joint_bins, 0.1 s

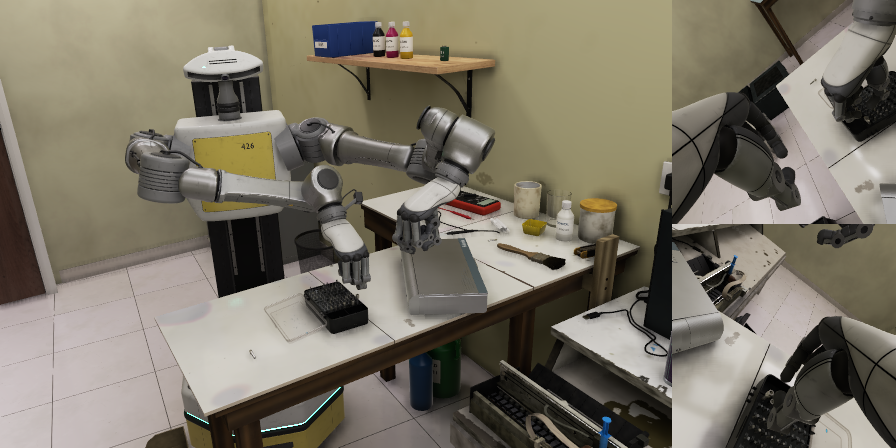R joints 97 12 -88 91 56 -74 94, 611 230 79, 0 0 -100, 97 25 0, 4, tips 17 36 122, 19 66 124, 6 47 80, -11 44 71. L joints 68 56 -29 72 101 -94 -44, 721 339 194, 0 0 -100, -26 97 0, 4, tips 17 -36 122, 19 -66 124, 7 -46 80, -11 -43 71. Torso joints 524. Base. Camera 1689 17 649, -92 15 -36, 19 98 -6

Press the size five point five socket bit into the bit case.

127 127 127 127 127 129 128 0 128 128 128 128 128 128 128 128 128 128 128 128 128 128 128 128 128 128 128 11 128 128 128 128 128 128 128 128 128 128 128 128 128 128 128 128
